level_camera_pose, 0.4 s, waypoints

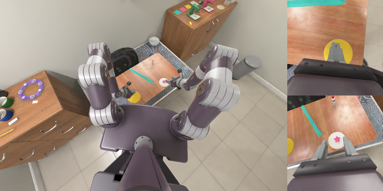R 227 731 434, -35 71 61, 87 0 50, 51. L -91 798 344, 48 80 37, 60 1 -80, 1. Camera 1102, 0 93 36, 100 0 0
R557683358465571561587500550051 L477699336548580537560501420001

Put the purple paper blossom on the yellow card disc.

R557683359464571561587501550051 L479706331549582531553500415000
